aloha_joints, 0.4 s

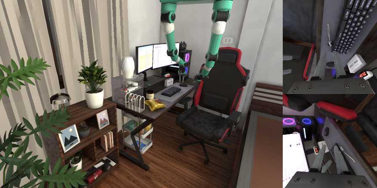R joints -15 1 43 -40 17 -49, 357 -59 858, 75 39 -54, -54 -10 -83, 28. L joints -25 12 52 -12 -46 32, 355 75 836, 36 0 -93, 0 100 0, 22. Torso joints 487. Base. Camera -1429 -136 1368, 86 34 -37, 37 -93 1
[-0.435, 0.215, 0.915, -0.212, -0.808, 0.558, 0.27, -0.258, 0.026, 0.744, -0.696, 0.290, -0.858, 0.35, 0.487, 0.000, 0.000, 0.000]

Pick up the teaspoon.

[-0.434, 0.210, 0.934, -0.208, -0.822, 0.552, 0.27, -0.260, 0.013, 0.774, -0.731, 0.276, -0.819, 0.35, 0.445, 0.000, 0.000, 0.000]
